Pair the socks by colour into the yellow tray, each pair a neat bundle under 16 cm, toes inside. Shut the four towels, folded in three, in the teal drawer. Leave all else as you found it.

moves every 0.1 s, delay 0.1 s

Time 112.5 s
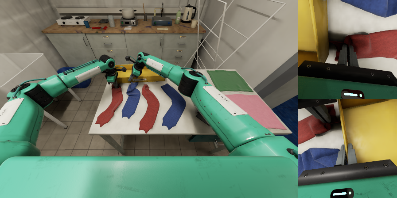C552 R461635403443582496494501600005e548578330 L435641387500600501501501400004e380580313 E500552

L501500491
L500498493
L500498494
L500499494
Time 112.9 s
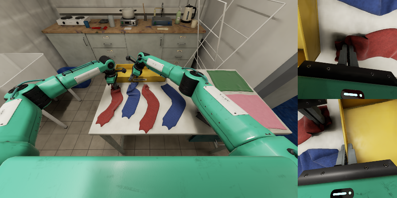C552 R461635404443582498497500600005e549578330 L435641384500600500500500400004e378580312 E500552

L500499494
L501499495
hold
hold
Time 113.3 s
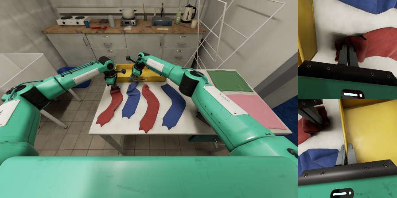C552 R461635404443582498497500600005e549578330 L435641383500600500501500400004e377580311 E500552

hold
L501498501
R502498499 L501498504
R502498500501501500500 L501498508
R501498501501502500500 L501498510
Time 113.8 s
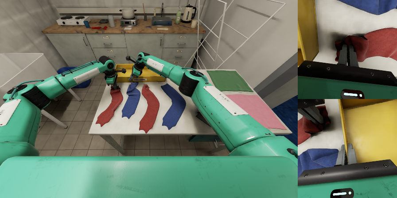C552 R461635404443582499498500600005e549578330 L435641385500600500501500400004e379580312 E500552

L502498510
R501498500501501500500 L502499510
L501500507
R501499499501501500500 L500501503
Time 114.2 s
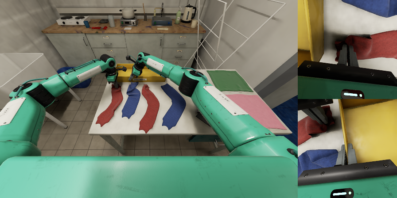C552 R461635405443582500500500600005e549578330 L435641389500600500500500400004e382580314 E500552

L501501500
hold
hold
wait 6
L501500499500500500536
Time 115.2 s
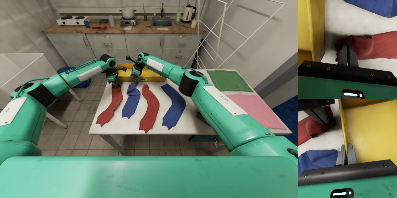C552 R461635405443582500500500600005e549578330 L435641390500600500501500400004e382580314 E500552

L501500500
L501500501
L501499501
hold
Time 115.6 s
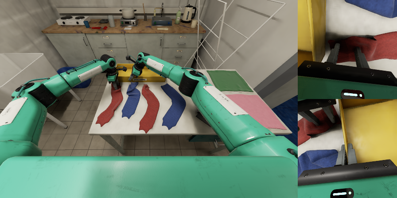C552 R461635405443582500500500600005e549578330 L435642391500600500500500400040e383580315 E500552

L501499500
L501500500
hold
L500500499
hold
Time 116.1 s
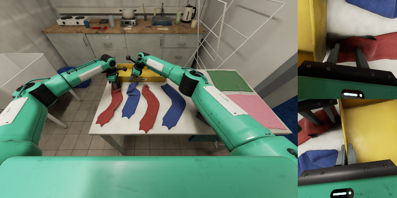C552 R461635405443582500500500600005e549578330 L435642391500600500500500400040e383580315 E500552

hold
L501494498
L501488498
L502481498
L503476495
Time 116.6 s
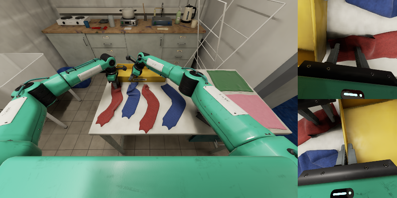C552 R461635405443582500500500600005e549578330 L435639391500600500501500400040e382579315 E500552

L507478488500501500500
L513483480500503500500
L518487471500504500500
L523491464500504500500
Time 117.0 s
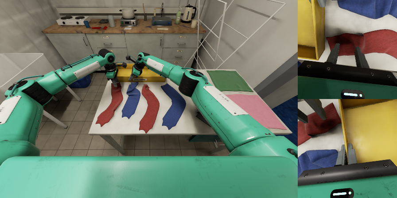C552 R461635405443582500500500600005e549578330 L439630384500600500498500400040e379577313 E500552

L525493461499504500500
L525493459499505500500e496499497
L525494459500505500500
L526494460500505500500
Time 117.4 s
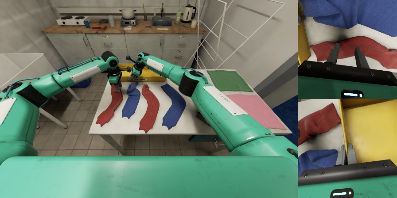C552 R461635405443582500500500600005e549578330 L450627367500600501491501400040e376577311 E500552

L525495460499505500500
L523497461499504500500
L520502464499503500500
L516507468
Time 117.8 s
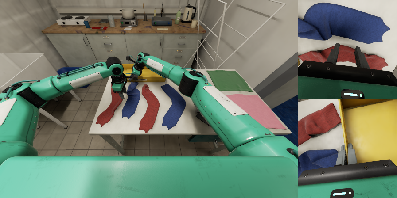C552 R461636405443582500500500600005e548578330 L460626350500600501484501401040e377579311 E500552

L512512471
L509515474
L506512479
L504508485
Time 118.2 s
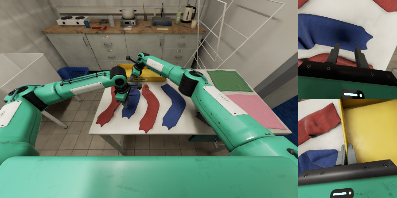C552 R461635405443582500500500600005e548578330 L465632338500600500483500401040e378583310 E500552

L503504492
L501501497500501500500
hold
L501499499
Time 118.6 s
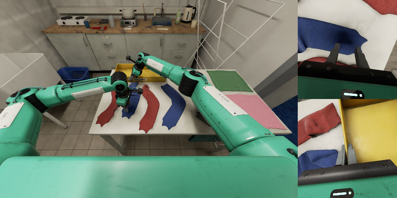C552 R461636405443582500500500600005e548578330 L465634336500600500483500401040e377584310 E500552

R501498499501500500519
R502497499
hold
R507497498
